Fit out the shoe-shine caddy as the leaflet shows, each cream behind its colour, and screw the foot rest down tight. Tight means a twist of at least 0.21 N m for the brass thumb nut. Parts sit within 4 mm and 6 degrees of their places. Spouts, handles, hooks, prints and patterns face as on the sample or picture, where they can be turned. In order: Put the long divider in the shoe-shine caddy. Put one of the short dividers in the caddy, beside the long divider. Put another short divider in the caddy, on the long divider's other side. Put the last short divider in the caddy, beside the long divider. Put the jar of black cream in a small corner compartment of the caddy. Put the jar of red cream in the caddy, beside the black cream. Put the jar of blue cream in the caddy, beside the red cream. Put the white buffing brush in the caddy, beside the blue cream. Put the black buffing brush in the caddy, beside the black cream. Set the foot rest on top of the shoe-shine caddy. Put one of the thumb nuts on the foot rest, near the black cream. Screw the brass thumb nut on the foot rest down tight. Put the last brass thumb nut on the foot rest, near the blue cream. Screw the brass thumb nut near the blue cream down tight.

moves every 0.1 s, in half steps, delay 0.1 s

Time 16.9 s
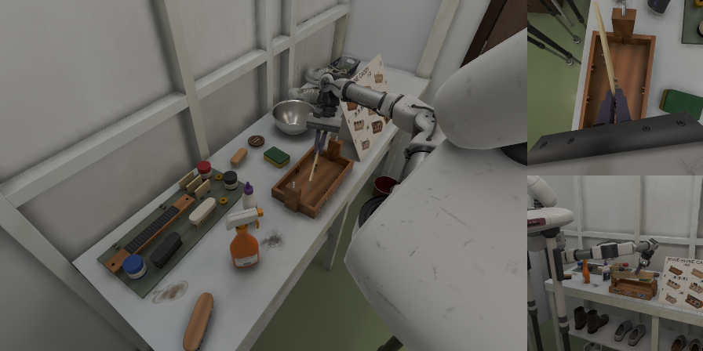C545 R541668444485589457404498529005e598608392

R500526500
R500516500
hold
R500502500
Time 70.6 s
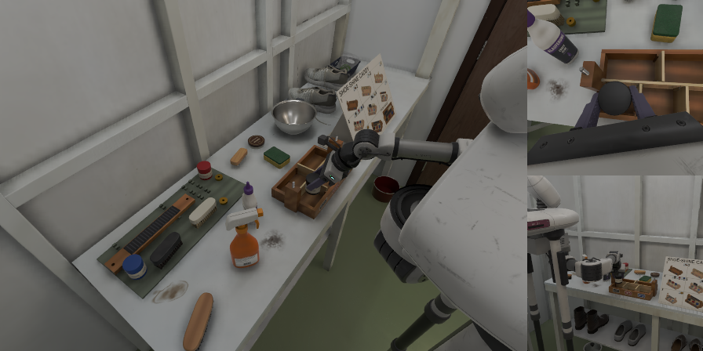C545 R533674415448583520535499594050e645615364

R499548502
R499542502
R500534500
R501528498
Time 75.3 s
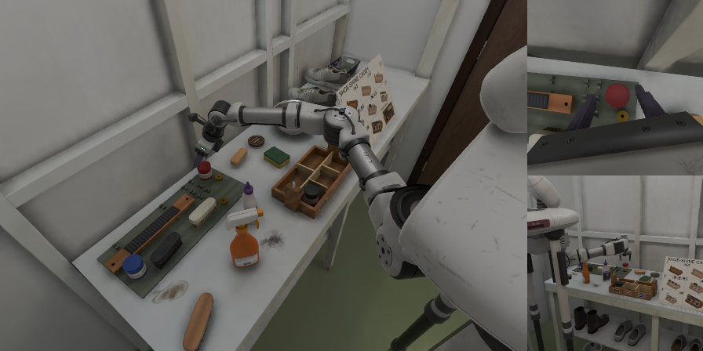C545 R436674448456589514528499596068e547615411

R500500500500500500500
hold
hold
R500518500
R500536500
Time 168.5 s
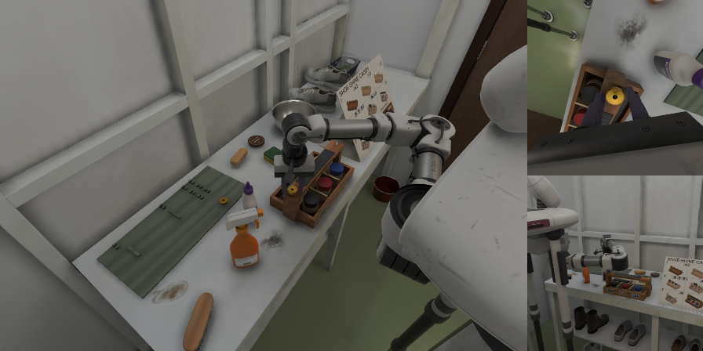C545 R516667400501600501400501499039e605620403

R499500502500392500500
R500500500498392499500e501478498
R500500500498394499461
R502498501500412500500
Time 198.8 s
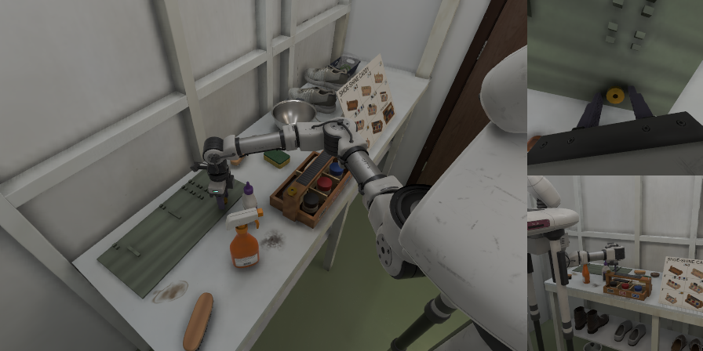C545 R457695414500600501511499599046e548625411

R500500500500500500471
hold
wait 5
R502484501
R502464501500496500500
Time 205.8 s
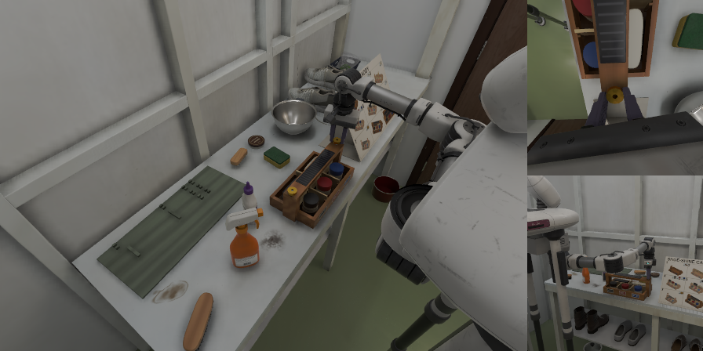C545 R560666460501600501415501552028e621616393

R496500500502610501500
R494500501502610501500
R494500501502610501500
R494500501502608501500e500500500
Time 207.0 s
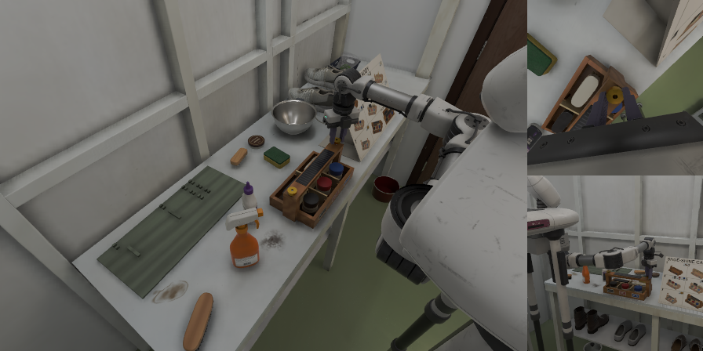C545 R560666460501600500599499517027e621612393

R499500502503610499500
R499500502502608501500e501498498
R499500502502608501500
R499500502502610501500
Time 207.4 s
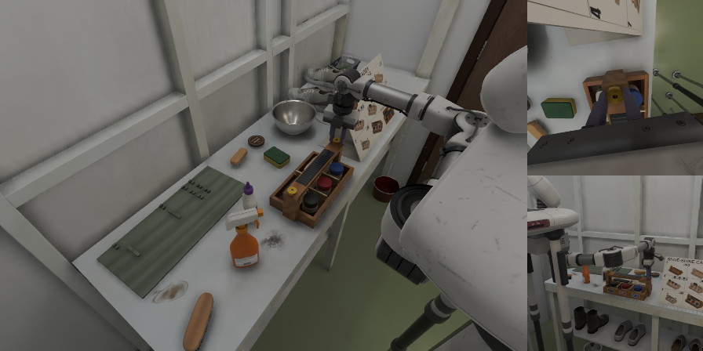C545 R560666460501600500581499441027e621610392

R499500502502610501500
R500500500502610501500
R500500500503610499500
R500500500503606499512
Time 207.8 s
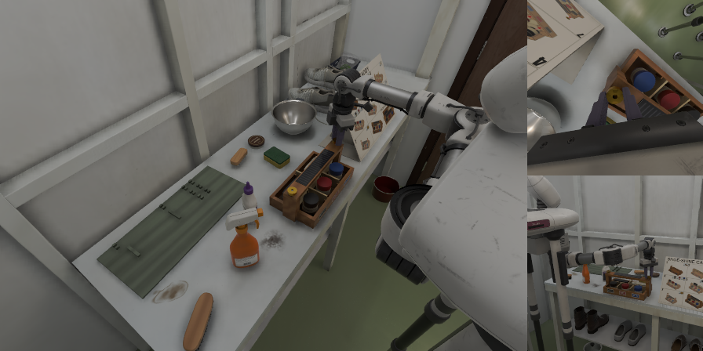C545 R560666460501600500512500401027e620607392

R500500500502586501500
R500500500502562501500
R500500500503534499500
hold
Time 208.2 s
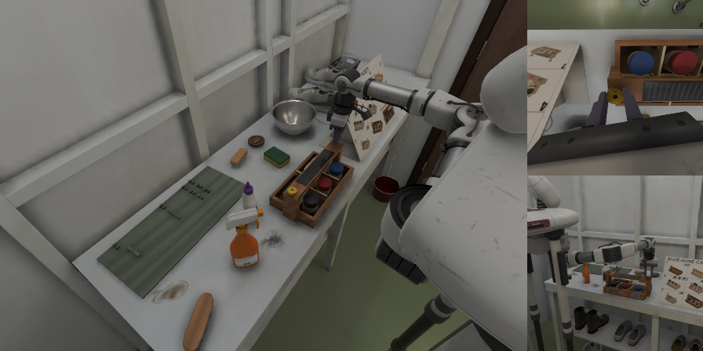C545 R560666460501600501457501410030e620604392

R500500500500502500500
hold
hold
hold
R501500498500484500500
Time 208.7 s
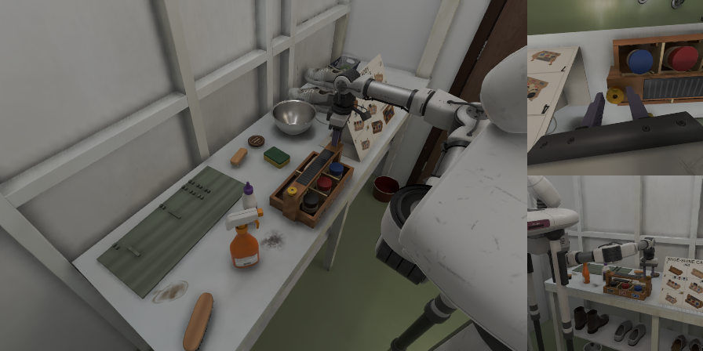C545 R560666460501600501455501411039e620604392

R501500498500464500500
R500500500500434500500
R499500502500408500500
R502500501500394500500e503520502
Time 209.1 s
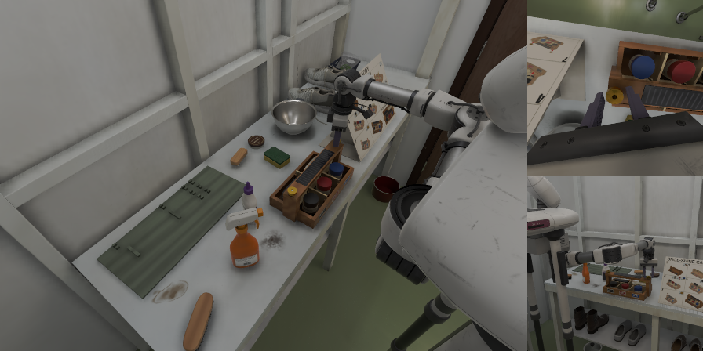C545 R560666460501600501480501402039e620605392

R502500501501390498500
R500500500499390497500
R500500500498390499500
R500500500500390500500
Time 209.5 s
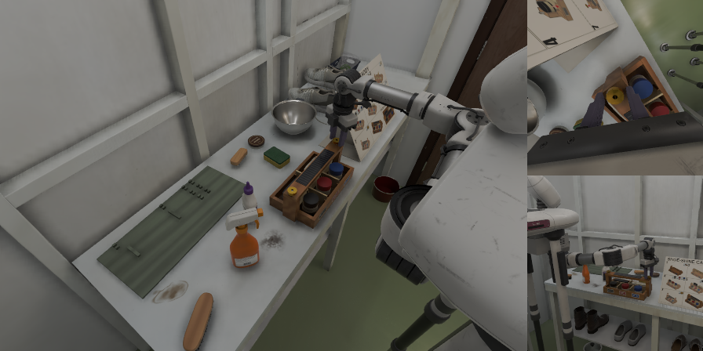C545 R560666460501600501556500417039e621608392

R500500500500390500500
R500500500498390499500
R500500500498390499500
R500500500500390500500
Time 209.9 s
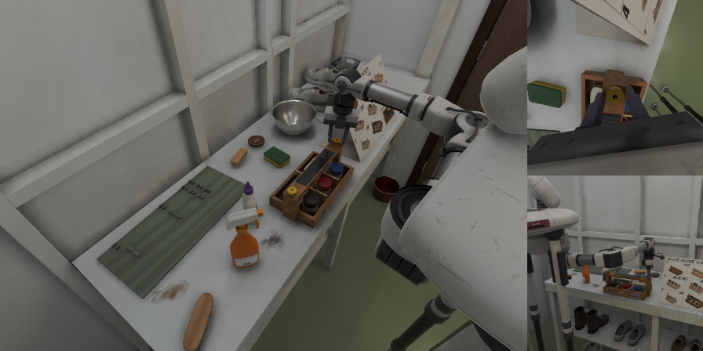C545 R560666460501600501599499484039e621610392

R500500500500390500500
R500500500500390500500
R500500500500390500500e501516503
R500500500500392500500
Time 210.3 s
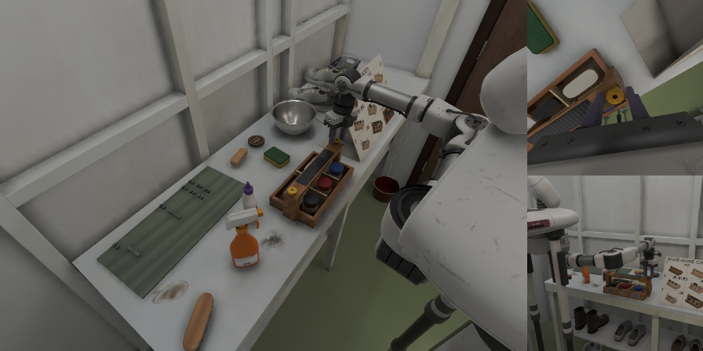C545 R560666460501600501579499561039e621612393

R500500500500392500500
R500502500499390497500
R500502500499390497500
R500500500498390499500
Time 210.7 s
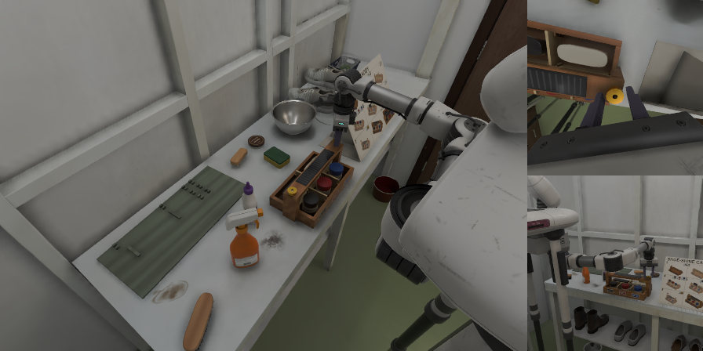C545 R560666460501600501511499599039e621615393

R500500500500390500500
R500500500500390500500
R500500500498390499500
R500498500498390499500
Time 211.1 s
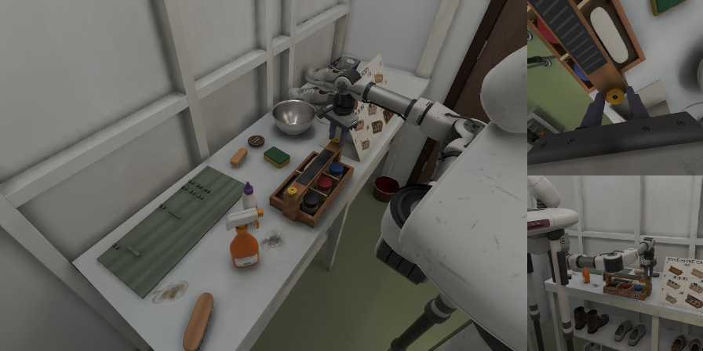C545 R560667460501600501443499582039e621616393

R500500500500390500500
R500500500500390500500e499510502
R500500500498394499461
R500500500498414499500
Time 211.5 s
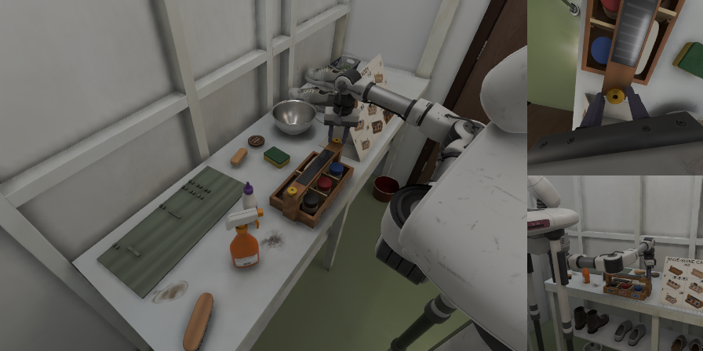C545 R560666460501600501400501505039e621617393

R500500500500438500500
R500500500500466500500
R500500500500490500500
R500500500500512500500
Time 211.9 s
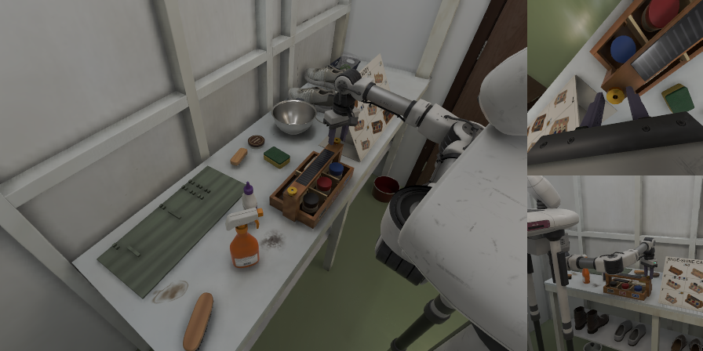C545 R560666460501600501409501458039e621618393

R500500500500534500500
R500500500500566500500
R498500499500594500500
R500500500500608500500
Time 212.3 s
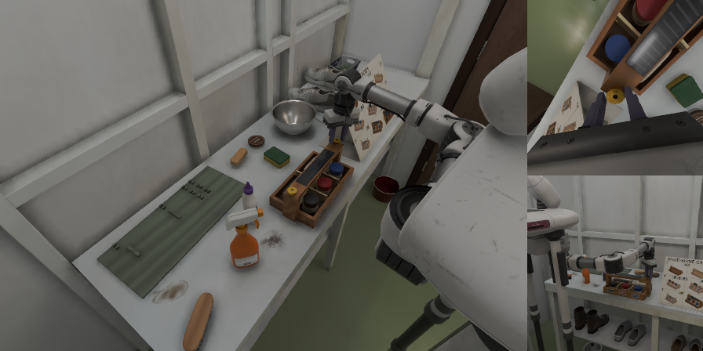C545 R560666460501600501402501483029e621617393

R500500500502610501500e499500502
R500500500502610501500
R500500500502610501500
R500500500502610501500
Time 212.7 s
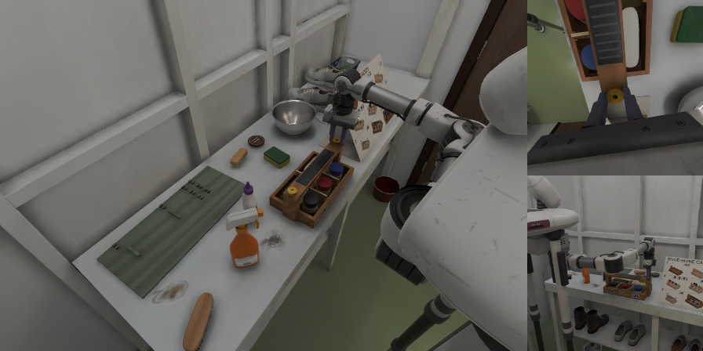C545 R560666460501600501419501559028e621616393

R500502500502610501500
R500502500502610501500
R500500500502610501500
R500500500502610501500
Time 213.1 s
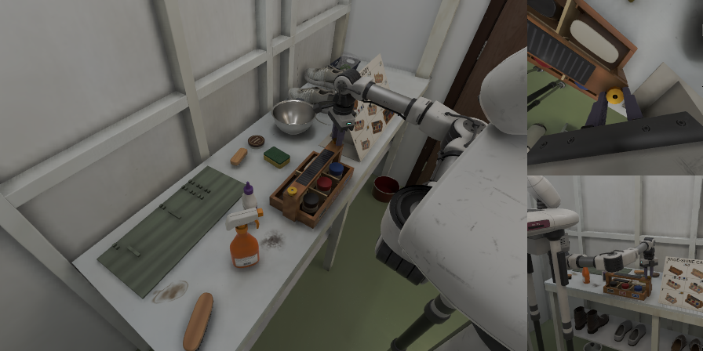C545 R560666460501600501477500597028e621615393

R500502500502610501500e499498502
R500502500502610501500
R500502500500610500500
R500502500500610500500
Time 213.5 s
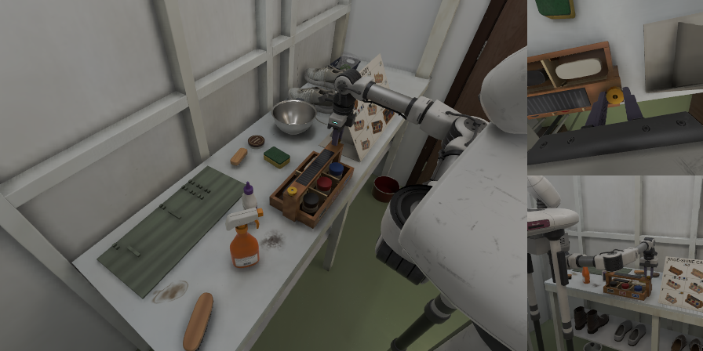C545 R560666460501600501563499578028e621614393

R500502500500610500500
R500502500500610500500
R500502500500612500500
R500502500502612501500e500496500
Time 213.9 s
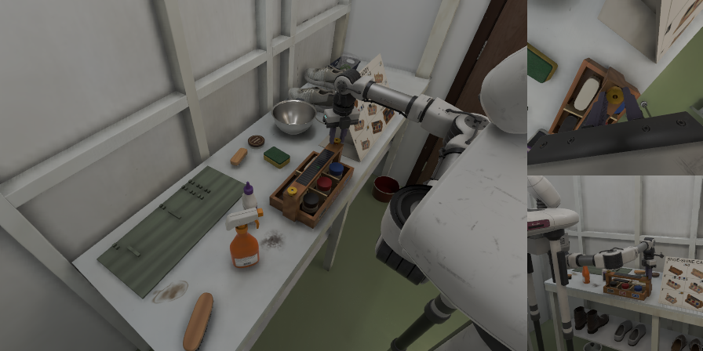C545 R560666460501600501600499508028e621611392

R500502500502610501500
R500502500502610501500
R500502500500610500500
R500502500500610500500
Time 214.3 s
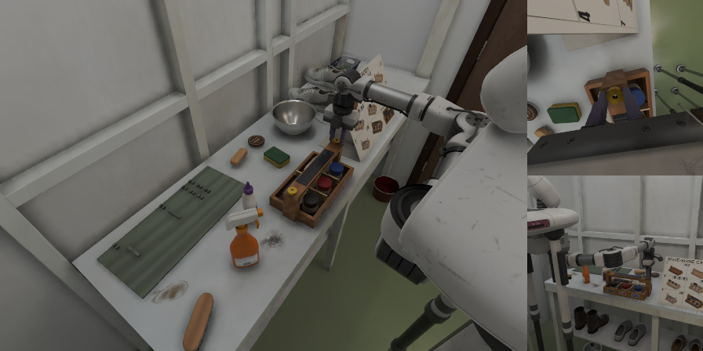C545 R560667460501600501574500432028e621610392

R500502500502610501500
R500502500502610501500
R500502500500606500511
R500500500500588500500
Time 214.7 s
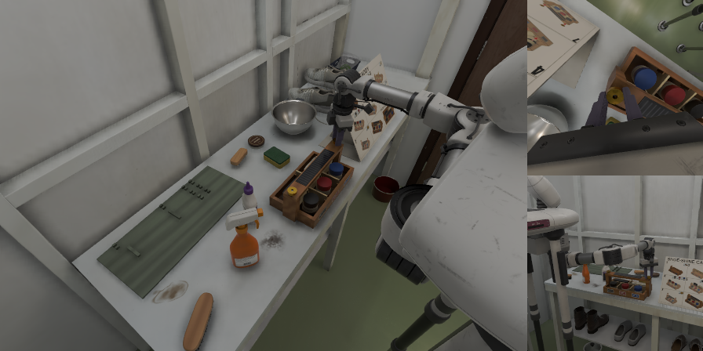C545 R560667460501600501501501400028e621607392

R500500500500564500500
R500500500502534501500
R500500500500512500500
R500500500
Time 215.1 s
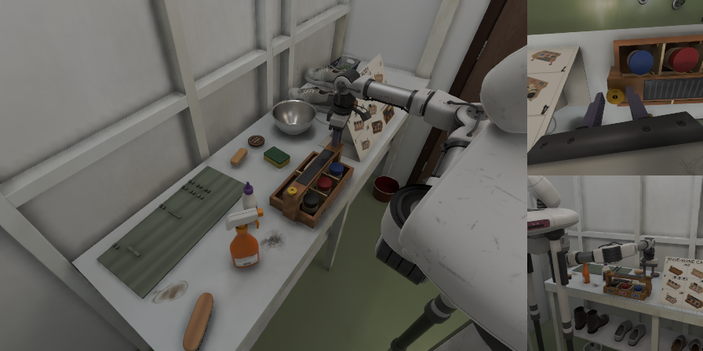C545 R560667460501600501454502411039e620604392

hold
hold
hold
R500500500500484500500e503508499
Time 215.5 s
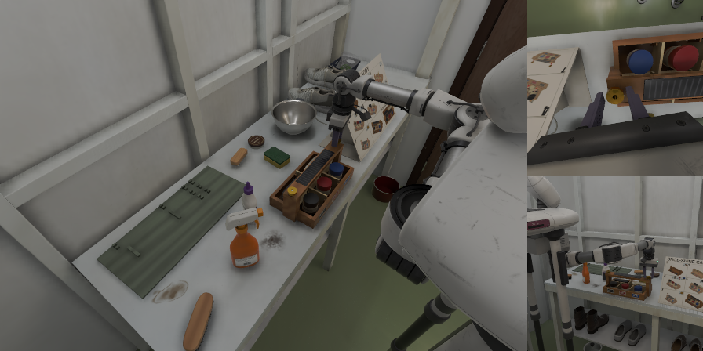C545 R560667460501600501453501412039e620604392

R500500500500464500500
R500500500500434500500
R500500500500406500500
R500500500500394500500
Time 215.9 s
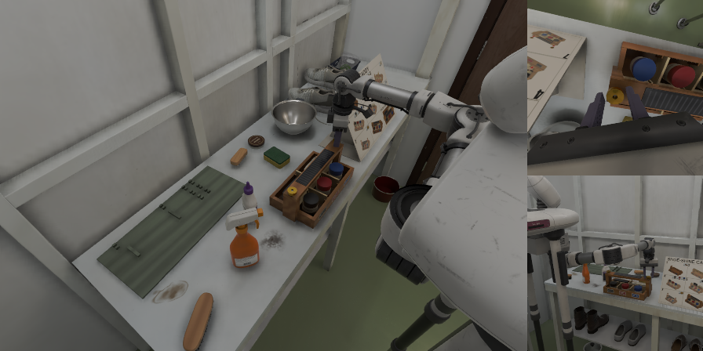C545 R560667460501600501488501401039e620606392

R500500500500392500500
R500500500498390499500
R500500500498390499500
R500500500500390500500e504518500
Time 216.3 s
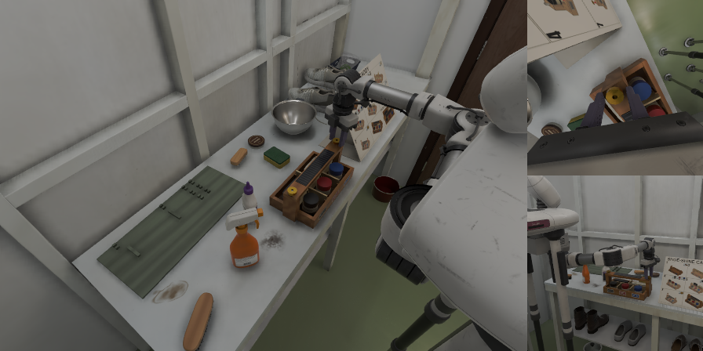C545 R560667460501600501563500422039e621608392

R500500500500390500500
R500500500500390500500
R499500502500390500500
R500500500501390498500
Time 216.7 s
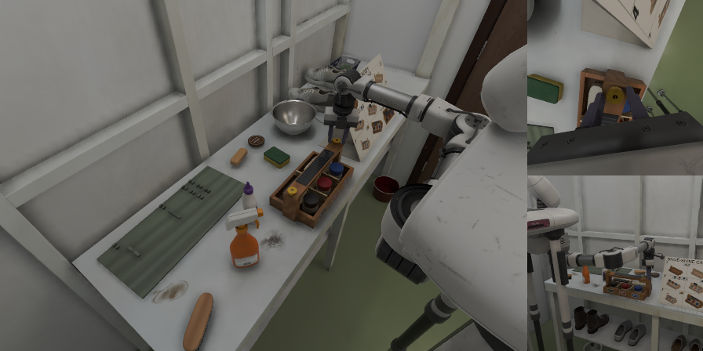C545 R560667460501600501598499483039e621611392

R500500500499390497500
R500500500498390499500
R500500500500390500500
R500500500500390500500
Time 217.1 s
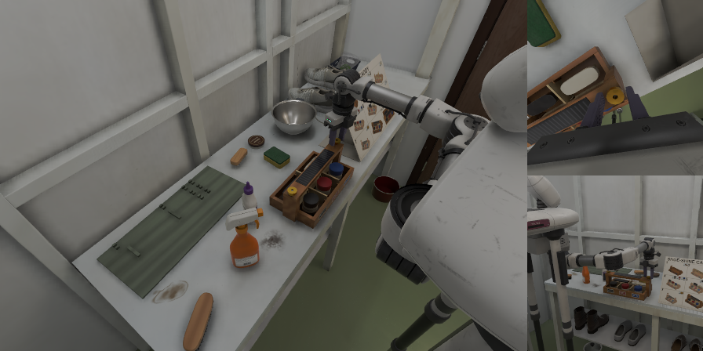C545 R560667460501600501574499567039e621613393

R500500500498390499500e498514503
R500500500498392499500
R500502500500392500500
R500500500500390500500
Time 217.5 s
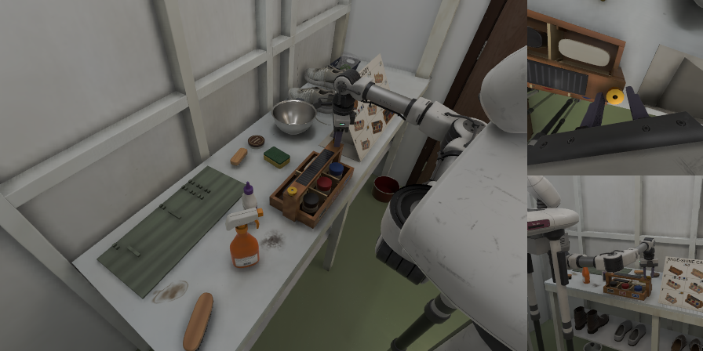C545 R560667460501600501502499600039e621615393

R500500500498390499500
R500500500498390499500
R500500500500390500500
R500500500500390500500
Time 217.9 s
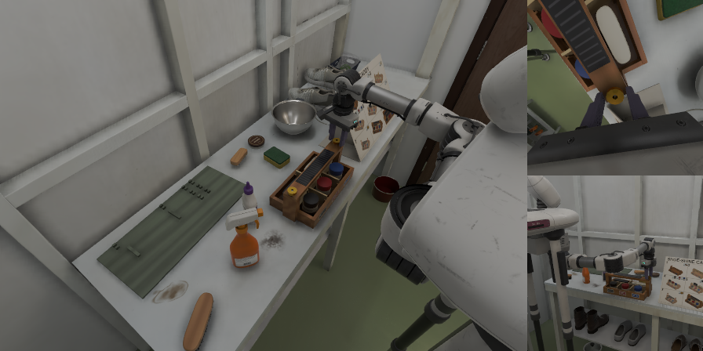C545 R560667460501600501429500570039e621616393

R500500500500390500500
R500500500498390499500
R500500500498394499461
R500500500500412500500
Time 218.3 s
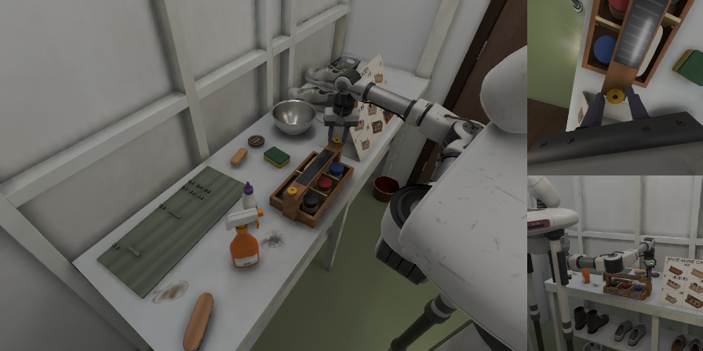C545 R560667460501600501400501507039e621617393

R500500500500436500500
R500500500500466500500
R500500500500492500500
R500500500501514498500
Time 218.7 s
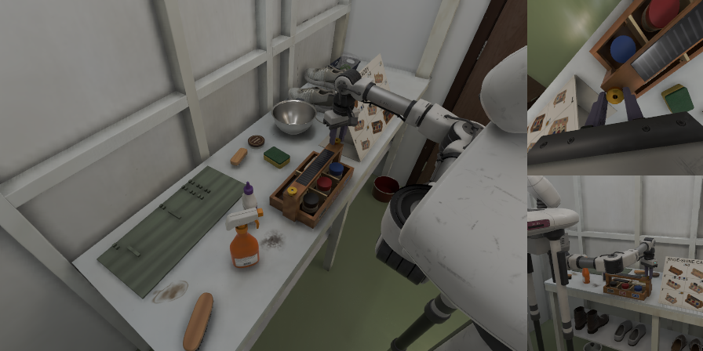C545 R560667460501600501409501459028e621617393

R500500500501534498500e499508502
R500500500500566500500
R500500500500594500500
R500502500502608501500
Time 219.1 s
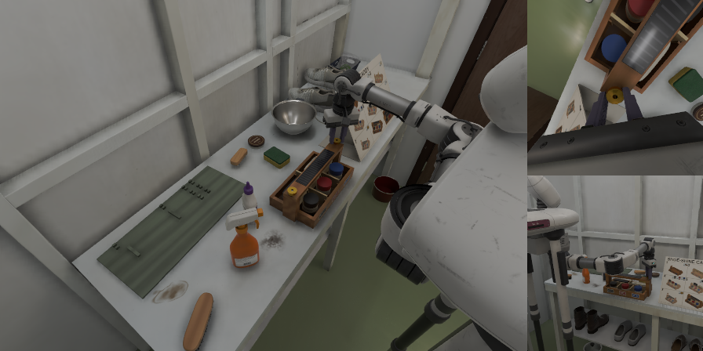C545 R560667460501600501400501493028e621618393

R500502500502610501500
R500502500501610503500
R500502500501610503500
R500500500500610500500
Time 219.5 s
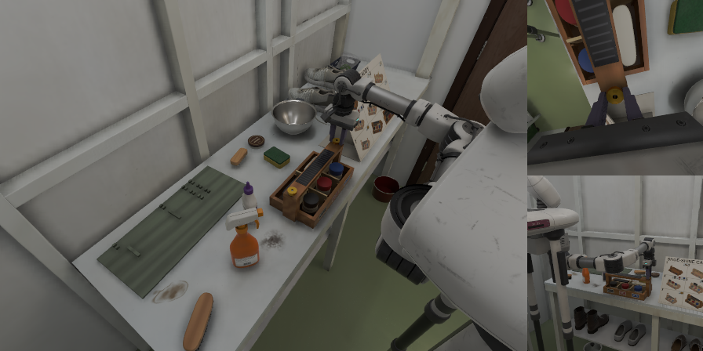C545 R560667460501600501426500568028e621617393

R500500500500610500500
R500500500502610501500
R500500500502610501500
R500502500502610501500
